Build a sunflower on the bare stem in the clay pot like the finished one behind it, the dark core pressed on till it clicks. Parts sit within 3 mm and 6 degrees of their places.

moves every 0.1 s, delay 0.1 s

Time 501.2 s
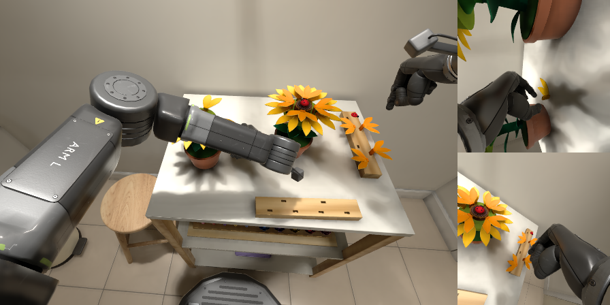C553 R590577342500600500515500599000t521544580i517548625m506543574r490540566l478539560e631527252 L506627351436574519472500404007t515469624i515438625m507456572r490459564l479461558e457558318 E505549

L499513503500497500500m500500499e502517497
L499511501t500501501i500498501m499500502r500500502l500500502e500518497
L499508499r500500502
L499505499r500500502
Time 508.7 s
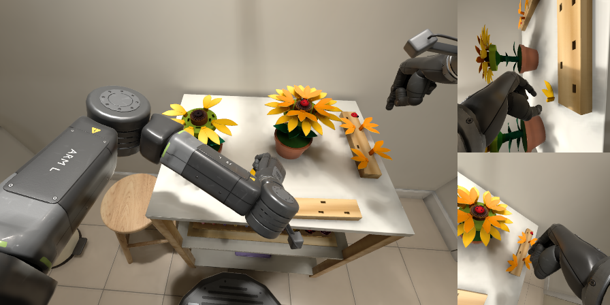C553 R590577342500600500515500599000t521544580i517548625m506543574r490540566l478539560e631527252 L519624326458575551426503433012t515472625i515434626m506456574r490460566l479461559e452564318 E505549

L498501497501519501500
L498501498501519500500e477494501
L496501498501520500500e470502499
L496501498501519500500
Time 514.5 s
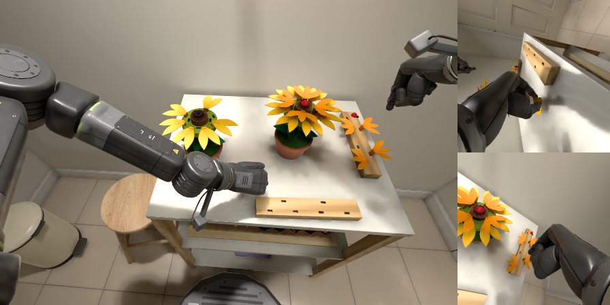C553 R591577342500600500515500599000t521544580i517548625m506543574r490540566l478539560e632527252 L517628325516580557402504521001t515465624i516443625m506456569r490459561l479460555e422546316 E505549

L502492498490484500500
L503492499490484500500
L502492498491484499500
L503492499491484498500
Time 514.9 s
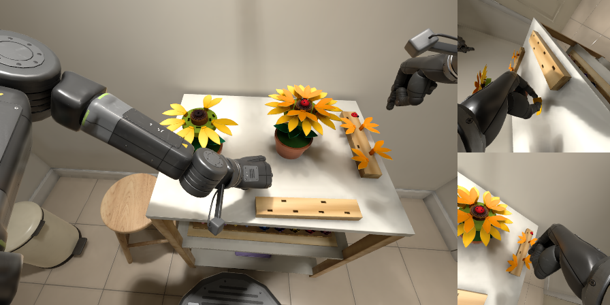C553 R591577342500600500515500599000t521544580i517548625m506543574r490540566l478539560e632527252 L518626324503588547400505497001t515465624i516443625m506456569r490459561l479460555e427542317 E505549

L502493499491484498500e509498501
L502492500491484498500e508496501
L503492500491484497500e506498501
L503493500491484496500e503501501
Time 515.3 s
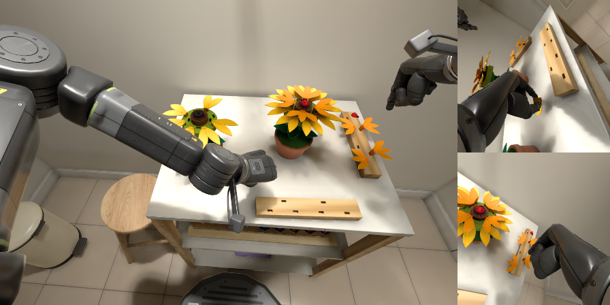C553 R591577342500600500515500599000t521544580i517548625m506543574r490540566l478539560e632527252 L519623323496593536404506474001t515465624i516443625m506456569r490459561l479460555e430541318 E505549

L502493499491484495500
L502492499491484495500
L502493500491484495500
L502493501492484494500
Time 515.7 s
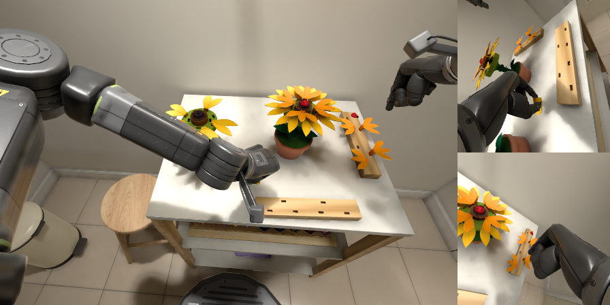C553 R591577342500600500515500599000t521544580i517548625m506543574r490540566l478539560e632527252 L520621323495597522412506452001t515465624i516443625m506456569r490459561l479460555e430543318 E505549

L502493500492485494500
L501493500492485493500e498505500
L501493500493485493500e498505500
L501494500493485492500e497507500
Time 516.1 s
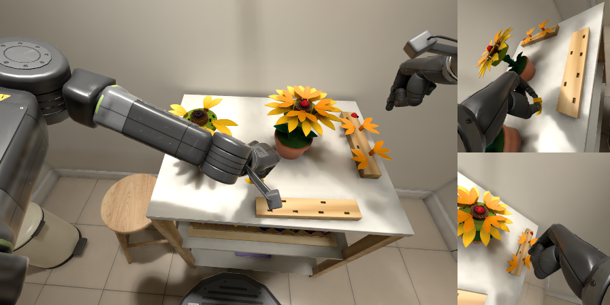C553 R591577342500600500515500599000t521544580i517548625m506543574r490540566l478539560e632527252 L522618323500600509426506433001t515465624i516443625m506456569r490459561l479460555e429545318 E505549

L502493500493485492500
L502494500493485491500
L502493500494485491500
L501494500494485490500
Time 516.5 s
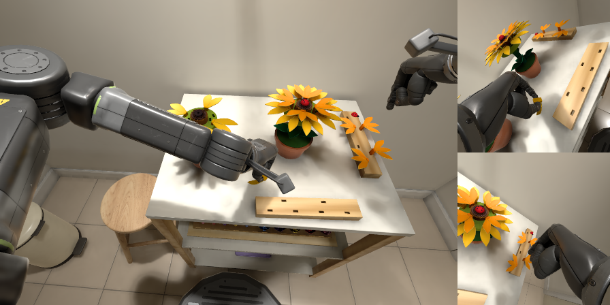C553 R591577342500600500515500599000t521544580i517548625m506543574r490540566l478539560e632527252 L523616323511599500442506419001t515465624i516443625m506456569r490459561l479460555e428548318 E505549

L501493500495485490500
L501494500495485490500
L502495499496485490500
L502495500496485489500e498512499
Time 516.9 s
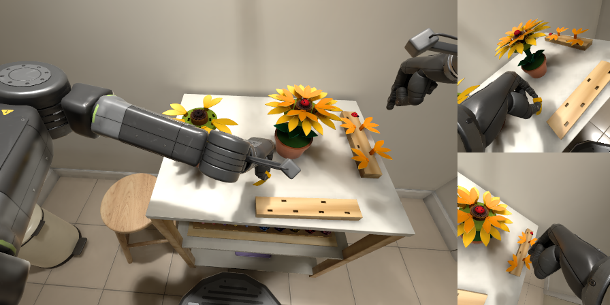C553 R591577342500600500515500599000t521544580i517548625m506543574r490540566l478539560e632527252 L524613323525597496462506408001t515465624i516443625m506456569r490459561l479460555e426554317 E505549

L502495500497486488500
L501495501498486488500
L501497501498486488500
L500499502498485488500
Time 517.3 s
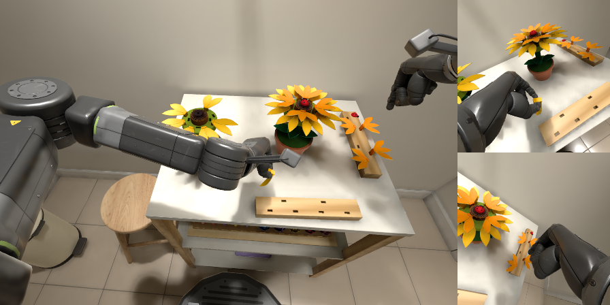C553 R591577342500600500515500599000t521544580i517548625m506543574r490540566l478539560e632527252 L526612323540591498482506402001t515465624i516443625m506456569r490459561l479460555e425560317 E505549

L498502502499485488500
L496505501500486488500e498522494
L495506501500487487500e496523493
L495508501501488485500e492525491
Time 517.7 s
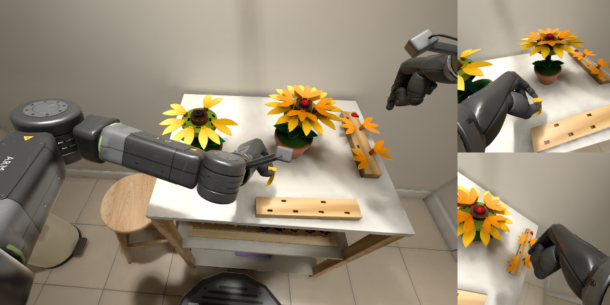C553 R591577342500600500515500599000t521544580i517548625m506543574r490540566l478539560e632527252 L526612325555583506504505400001t515465624i516443625m506456569r490459561l479460555e424569315 E505549

L494509501501490484500
L493509500502494482500
L492511500502497481500
L492512500503500480500
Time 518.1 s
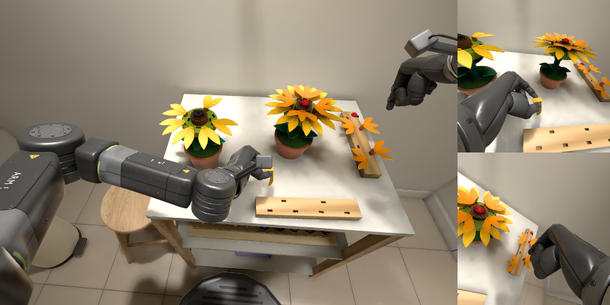C553 R591577342500600500515500599000t521544580i517548625m506543574r490540566l478539560e632527252 L525615326570569516519503402001t515465624i516443625m506456569r490459561l479460555e419579310 E505549

L493511500503502482500e474530471
L495507500502502488500e482522478
L497502500e492510489
hold
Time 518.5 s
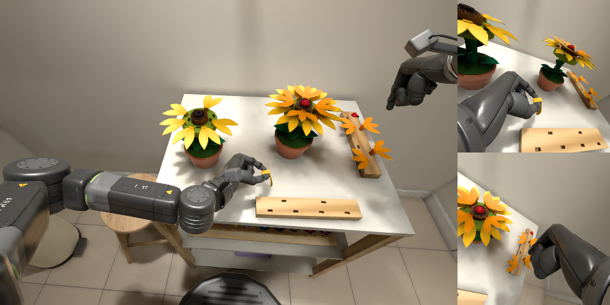C553 R591577342500600500515500599000t521544580i517548625m506543574r490540566l478539560e632527252 L523619326585550517518502402001t515465624i516443625m506456569r490459561l479460555e410590300 E505549

hold
hold
hold
L496507500500501492500e490514484
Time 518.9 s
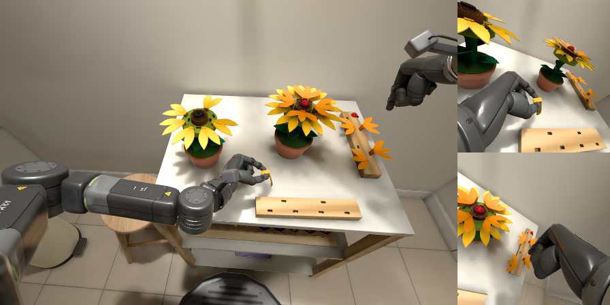C553 R591577342500600500515500599000t521544580i517548625m506543574r490540566l478539560e632527252 L523619326585550517518502402001t515465624i516443625m506456569r490459561l479460555e409591299 E505549

L492515500500503487500e482526469
L487517498500503490500e480524466
L485509497e484514474
L486503497500500504500e489504486
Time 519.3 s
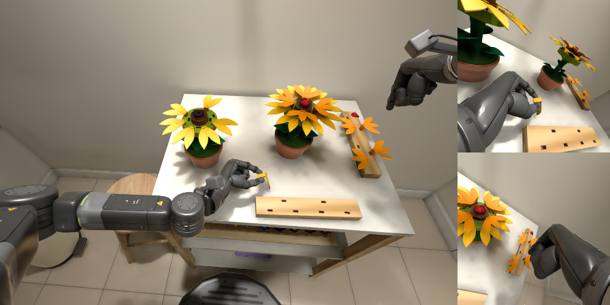C553 R591577342500600500515500599000t521544580i517548625m506543574r490540566l478539560e632527252 L521624326591539514515500401001t515465624i516443625m506456569r490459561l479460555e404598290 E505549

L487503497499500510500e492498496
L488503498498500513500
L489503498498500513500
L490503498498500513500
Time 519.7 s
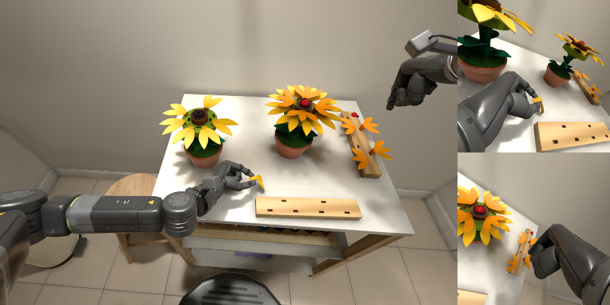C553 R591577342500600500515500599000t521544580i517548625m506543574r490540566l478539560e632527252 L515626325585551513515500401001t515465624i516443625m506456569r490459561l479460555e400598288 E505549

L491504498498500513500
L493505499498500514500
L494505499498500514500
L495506499497500513500
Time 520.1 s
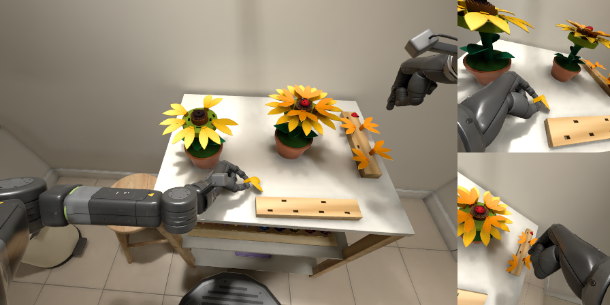C553 R591577342500600500515500599000t521544580i517548625m506543574r490540566l478539560e632527252 L512628325574566512515501401001t515465624i516443625m506456569r490459561l479460555e401593292 E505549

L496507499497500513500e510492513
L496507499498500513500e512492514
L497507499498500513500
L498507499498500513500
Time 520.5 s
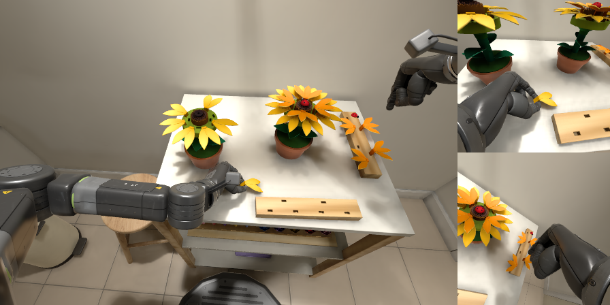C553 R591577342500600500515500599000t521544580i517548625m506543574r490540566l478539560e632527252 L510632324561579509515500401001t515465624i516443625m506456569r490459561l479460555e405590297 E505549

L499506500498500513500t500497500i500502500
L499504500t500499500i500501500
L500501499500500503500t500501500i500499500
Lt500502500
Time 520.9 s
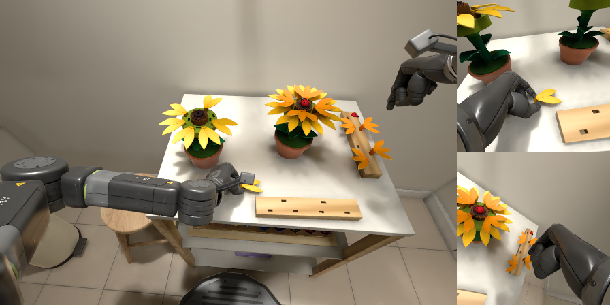C553 R591577342500600500515500599000t521544580i517548625m506543574r490540566l478539560e632527252 L509635324549587508515500401001t515466624i516443626m506456569r490459561l479460555e410589301 E505549

L499499499500500500500t500502500i500498500
L499499500t500502500i499497500
Lt500505500i499493500m500500501r500500501l500500501
Li499493500m500500502r500500502l500500502
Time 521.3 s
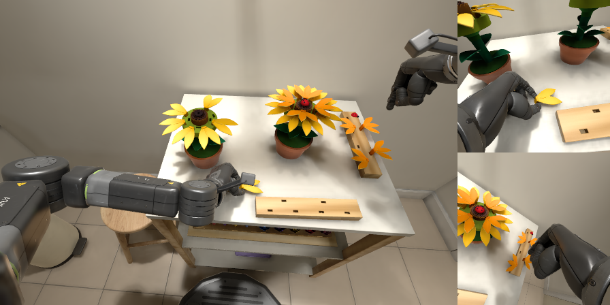C553 R591577342500600500515500599000t521544580i517548625m506543574r490540566l478539560e632527252 L509635324549587508515500401005t515468624i516440625m506456569r490459561l479460555e411589301 E505549

Lm500500502r500501503l500501503
Li500497500m500500502r500501503
Lt500501500m500500502l501501502
L499496499m500500502r500500502
L499493499500500501500m500500502
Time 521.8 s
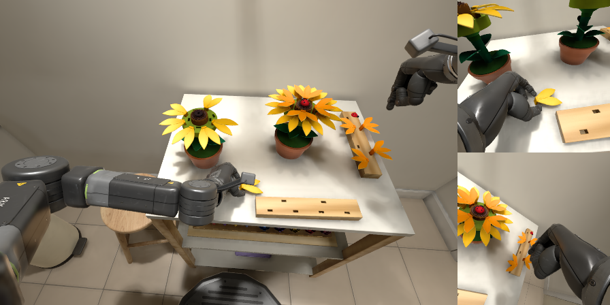C553 R591577342500600500515500599000t521544580i517548625m506543574r490540566l478539560e632527252 L509635324549587508515500401012t515472624i515434625m506456572r490460565l479461558e411589301 E505549

L501487500499500507500m500500502
L503484501498500515500e526484521
L504486501497500519500e534482524
L504491500497500520500e535485520
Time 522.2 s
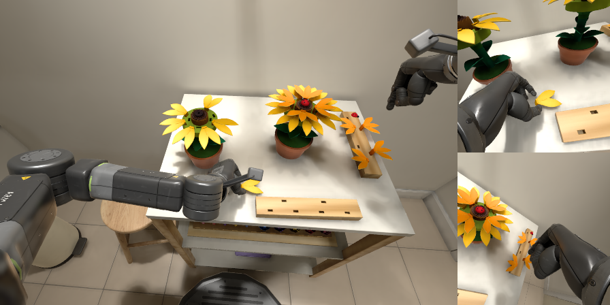C553 R591577342500600500515500599000t521544580i517548625m506543574r490540566l478539560e632527252 L510631324540591506515500401013t515473624i515433625m507456574r490460566l479461559e415586305 E505549

L503494500497500520500e535488516
L503494500497500519500e535488514
L502496500497500519500
L503496500497500520500
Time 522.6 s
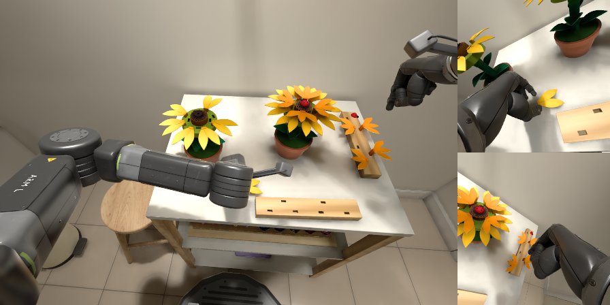C553 R591577342500600500515500599000t521544580i517548625m506543574r490540566l478539560e632527252 L510628324514599502515500401013t515473624i515433625m507456574r490460566l479461559e429581312 E505549

L503496500497500520500e537483510
L503497499497500519500e537476510
L503497500497500519500e537473508
L502497500497500518500e535476505
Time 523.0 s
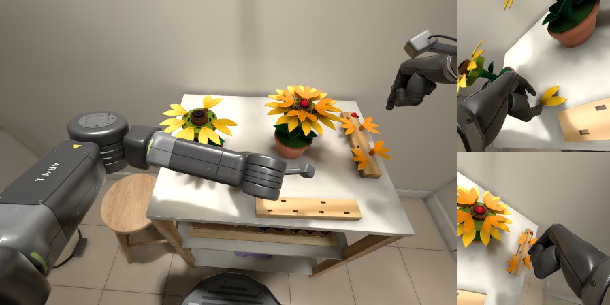C553 R591577342500600500515500599000t521544580i517548625m506543574r490540566l478539560e631527252 L510627324486599498515500401013t515473624i515433625m507456574r490460566l479461559e443574316 E505549

L501497500498500512500
hold
hold
hold
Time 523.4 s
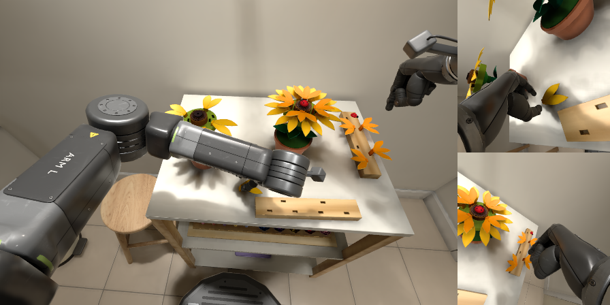C553 R590577342500600500515500599000t521544580i517548625m506543574r490540566l478539560e631527252 L510627324469595495515500401013t515473624i515433625m507456574r490460566l479461559e452568318 E505549

hold
hold
hold
hold
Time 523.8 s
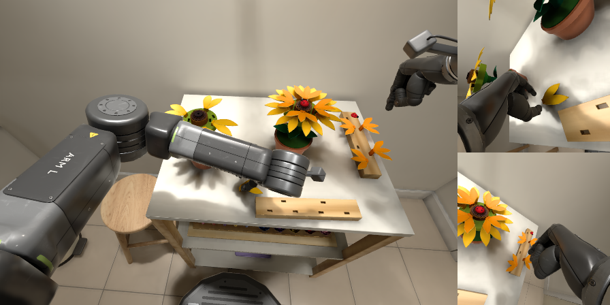C553 R590577342500600500515500599000t521544580i517548625m506543574r490540566l478539560e631527252 L510627324469595495515500401013t515473624i515433625m507456574r490460566l479461559e452568318 E505549

hold
L499505498500501500500e503494501
L499512497499502500500e504491502
L499514498499502500500e503495501
L499511499
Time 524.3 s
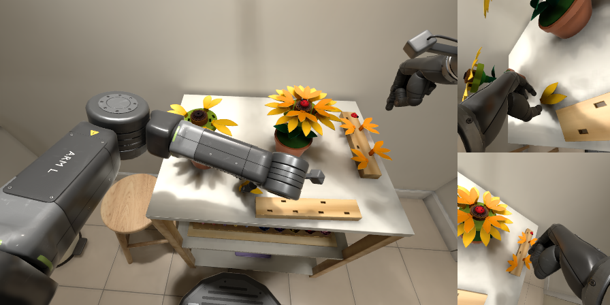C553 R590577342500600500515500599000t521544580i517548625m506543574r490540566l478539560e631527252 L510629324469595495514500401013t515473624i515433625m507456574r490460566l479461559e453566318 E505549

L499506499
hold
hold
Lt500498500i500502500
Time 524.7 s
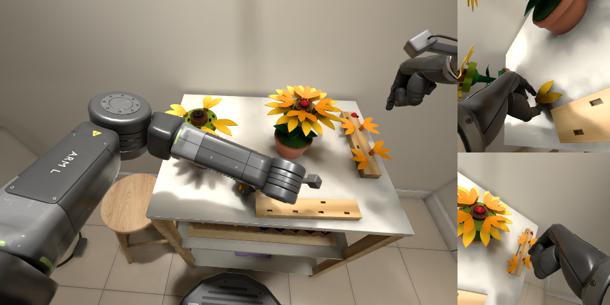C553 R590577342500600500515500599000t521544580i517548625m506543574r490540566l478539560e631527252 L510633324469595495513499401013t515473624i515433625m507456574r490460566l479461559e453567318 E505549

L499499500t500495500i500508500
L499500500i501510500
Lt500496500i500505500
Lt500496500i500503500
Lt500496500
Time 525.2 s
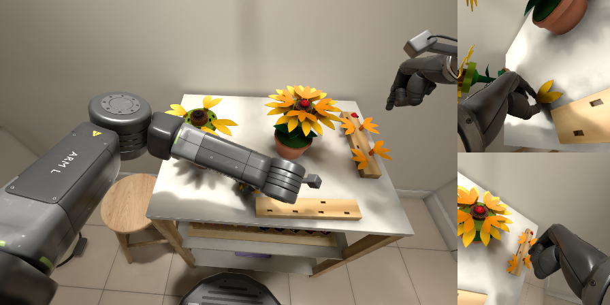C553 R590577342500600500515500599000t521544580i517548625m506543574r490540566l478539560e631527252 L510633324469595495513499401004t515468624i516442626m507456574r490460566l479461559e453567318 E505549

Lt500498500
Lt500500499i500503499m500500499r500500499
Ll500500499
Lm500500498
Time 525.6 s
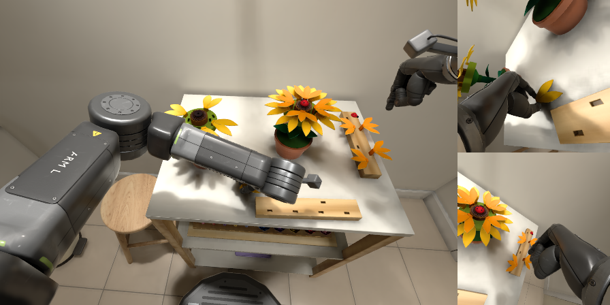C553 R590577342500600500515500599000t521544580i517548625m506543574r490540566l478539560e631527252 L510633324469595495513499401003t515467624i516442626m507456574r490460566l479461559e453567318 E505549

Li500501500r500500499
hold
hold
L499498499t500498500
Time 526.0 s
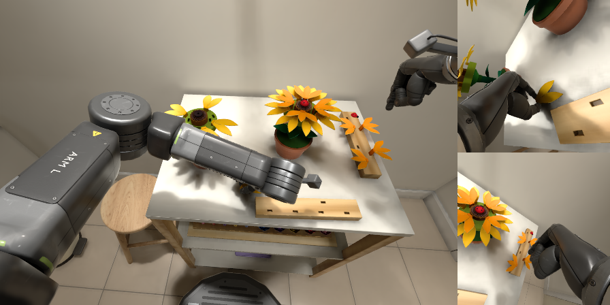C553 R590577342500600500515500599000t521544580i517548625m506543574r490540566l478539560e631527252 L510633324469595495513499401003t515468624i516442626m507456572r491460565l479461558e453567318 E505549

L499497499
L499494499
L499490499i500502499
L499486499e502485503
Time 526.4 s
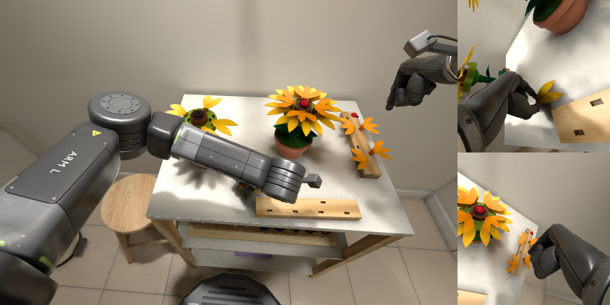C553 R590577342500600500515500599000t521544580i517548625m506543574r490540566l478539560e631527252 L510632324469595495513499401003t515467624i516442626m507456572r491460564l479461558e453567318 E505549

L499482499e504475504
L502473496500500497500e504464504
L505464494501500494500t501498500e499462503
L507453493501500490500e496455501
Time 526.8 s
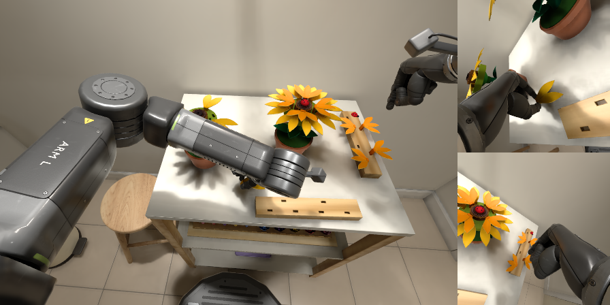C553 R590577342500600500515500599000t521544580i517548625m506543574r490540566l478539560e631527252 L511624323470595495513499401003t515467624i516443625m507456572r491460564l479461558e454557319 E505549

L505446494501500489500e490454499
L502442498501499488500e485451496
L498442503501498488500e477457495
L492444510502496488500e470468494
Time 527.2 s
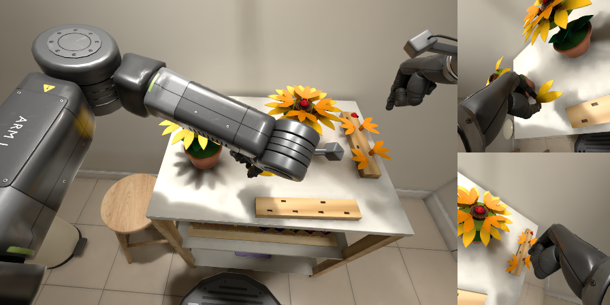C553 R590577342500600500515500599000t521544580i517548625m506543574r490540566l478539560e631527252 L514605322484599497513499401003t516467624i516443625m507456572r491460564l479461558e450539319 E505549

L487447516502494489500e466477494
L481452525502493490500
L476461531501494493500
L471471539500494496500
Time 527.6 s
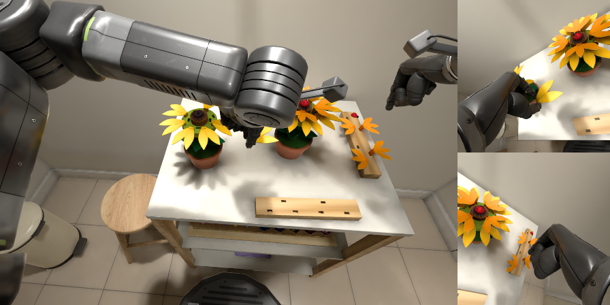C553 R590577342500600500515500599000t521544580i517548625m506543574r490540566l478539560e631527252 L510583328500600499520499402003t516467624i516443625m507456572r491460564l479461558e437528316 E505549

L468483542500493499500
L468498542500493500500
L470510537500494500500e480509497
L476518529501495500500e484509498
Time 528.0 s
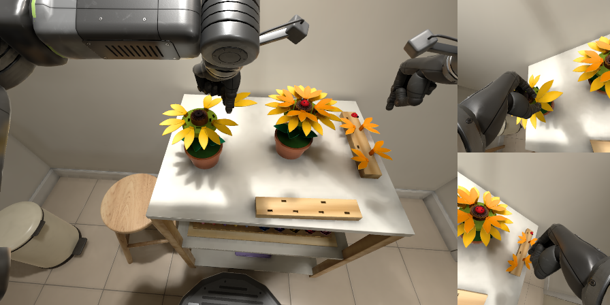C553 R591577342500600500515500599000t521544580i517548625m506543574r490540566l478539560e632527252 L499576345504600499529498404003t516467624i516443625m507456572r491460564l479461558e425528314 E505549

L483520520501497500500
L489519512501498500500
L493518507500498500500
L495514504
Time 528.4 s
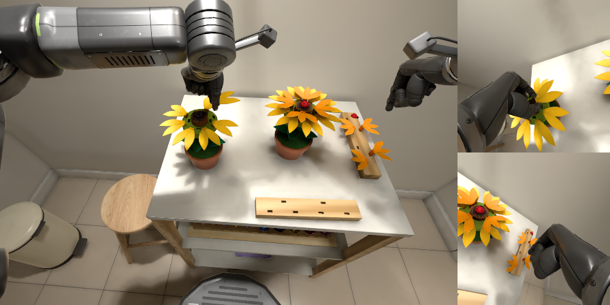C553 R591577342500600500515500599000t521544580i517548625m506543574r490540566l478539560e632527252 L491584355504600499534498406003t516467624i516443625m507456572r491460564l479461558e420533314 E505549

L496511502
hold
L499501499
hold
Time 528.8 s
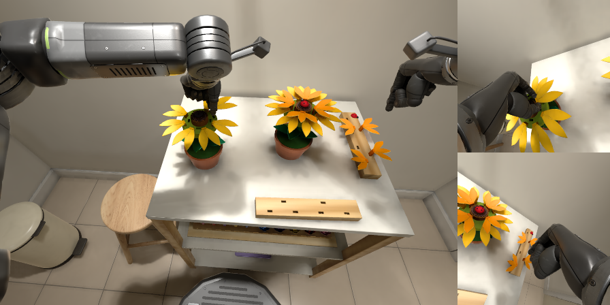C553 R591577342500600500515500599000t521544580i517548625m506543574r490540566l478539560e632527252 L490589356504600499535498406003t516467624i516443625m507456572r491460564l479461558e419535314 E505549

hold
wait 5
L499501500500502500500
L499503500500503499500
L498503500500503499500
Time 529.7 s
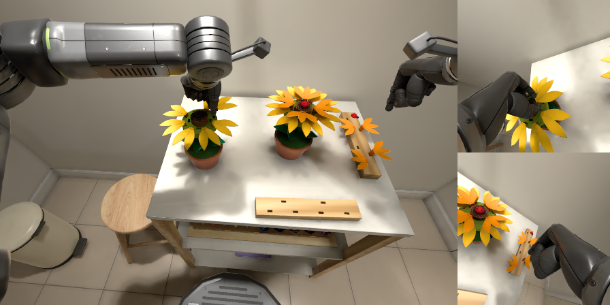C553 R591577342500600500515500599000t521544580i517548625m506543574r490540566l478539560e632527252 L490589356504600499534498406003t516467624i516443625m507456572r491460564l479461558e419535314 E505549

L498502499
hold
hold
hold
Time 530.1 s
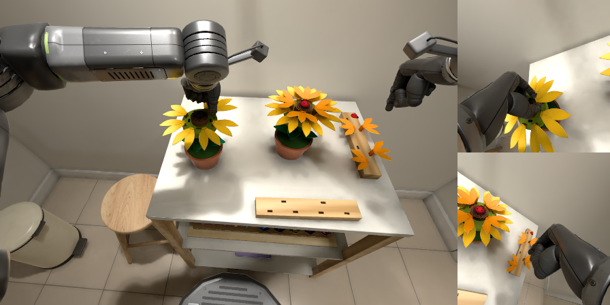C553 R591577342500600500515500599000t521544580i517548625m506543574r490540566l478539560e632527252 L490591356505600499532498405003t516467624i516443625m507456572r491460564l479461558e418536314 E505549

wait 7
L499500499
L499501499
L499502499
L499502499
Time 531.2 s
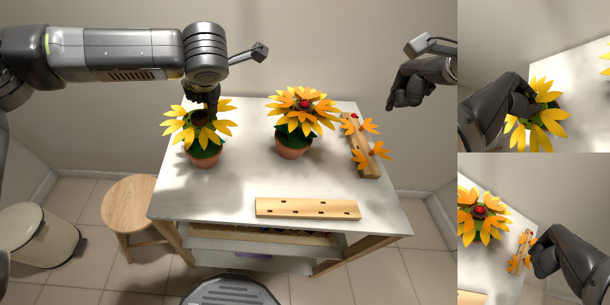C553 R591577342500600500515500599000t521544580i517548625m506543574r490540566l478539560e632527252 L490591356505600499532498405003t516467624i516443625m507456572r491460564l479461558e418537314 E505549

hold
L499501499
L499501499
L499501499
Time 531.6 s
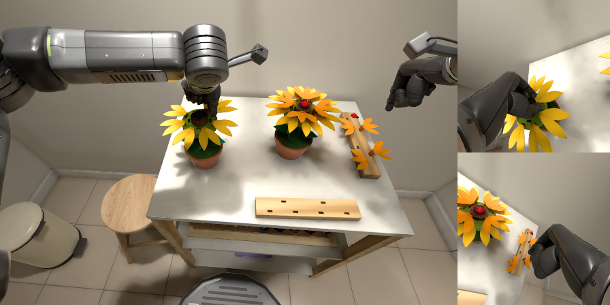C553 R591577342500600500515500599000t521544580i517548625m506543574r490540566l478539560e632527252 L490592356505600499532498405002t516467624i516443625m507456572r491460564l479461558e418537314 E505549

Lt499499500i500501500
L499500498t500499500
Lt500501500i500499500
hold
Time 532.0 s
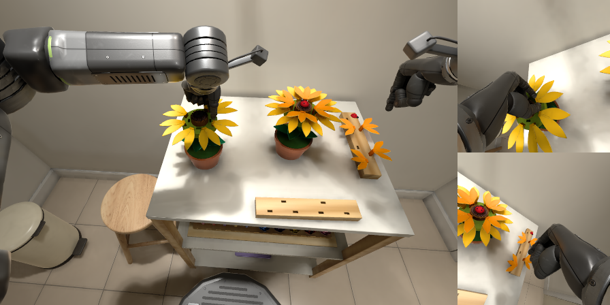C553 R591577342500600500515500599000t521544580i517548625m506543574r490540566l478539560e632527252 L490592356505600499532498405003t515467625i516443626m507456572r491460564l479461558e418537314 E505549

Lt501502500i500498500
hold
Lt500501500i499497500
Lt499499500m500500501r500500501l500500501
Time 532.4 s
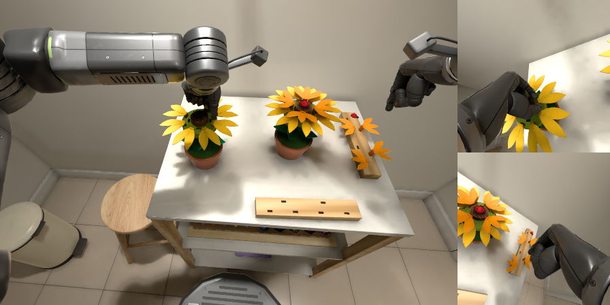C553 R591577342500600500515500599000t521544580i517548625m506543574r490540566l478539560e632527252 L490592356505600499532498405006t516469625i516440625m507456572r491460564l479461558e418537314 E505549

Lm500500502
Li500499500
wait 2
L499497500
L499495500
L499492499r499500501
L499490498
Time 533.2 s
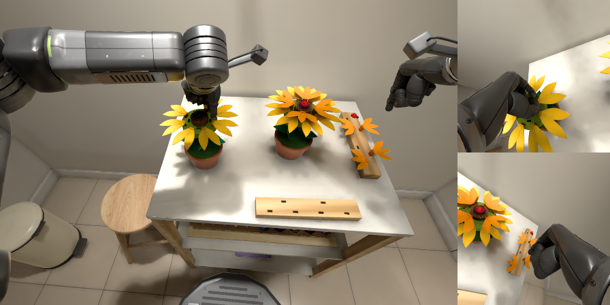C553 R591577342500600500515500599000t521544580i517548625m506543574r490540566l478539560e632527252 L490592356505600499532498405006t515468625i516439625m507456574r491460565l479461559e418537314 E505549

L499488499
L499487499
L499487499
L499489499
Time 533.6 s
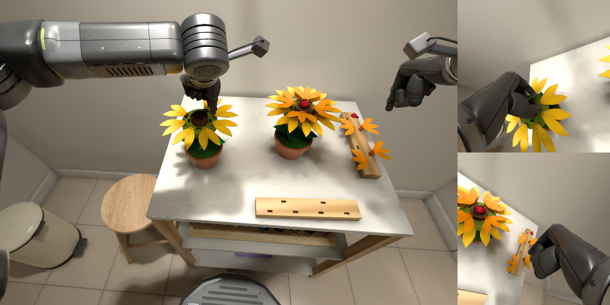C553 R591577342500600500515500599000t521544580i517548625m506543574r490540566l478539560e632527252 L490588356505600499532498405006t515468625i516439625m507456574r490460566l479461559e418535314 E505549

hold
hold
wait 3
L499498499
hold
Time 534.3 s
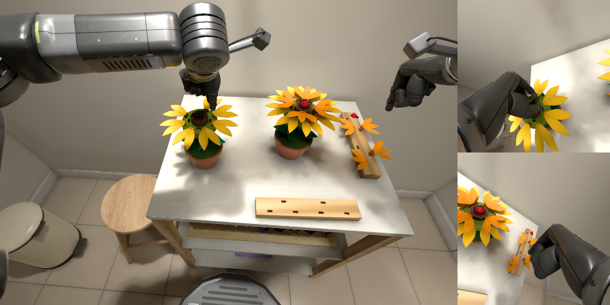C553 R591577342500600500515500599000t521544580i517548625m506543574r490540566l478539560e632527252 L490585356505600499532498405006t515468625i516439625m507456574r490460566l479461559e418534314 E505549

hold
hold
L496486499e498491497
L491473499e494485494
L479463499e484483489
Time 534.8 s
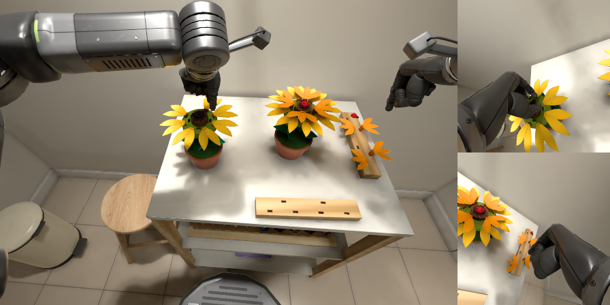C553 R591577342500600500515500599000t521544580i517548625m506543574r490540566l478539560e632527252 L490584356505600499532498405006t515468625i516439625m507456574r490460566l479461559e418533313 E505549

L467464498e474488485
L458467498e467491481
L457476498e467494480
L470486498
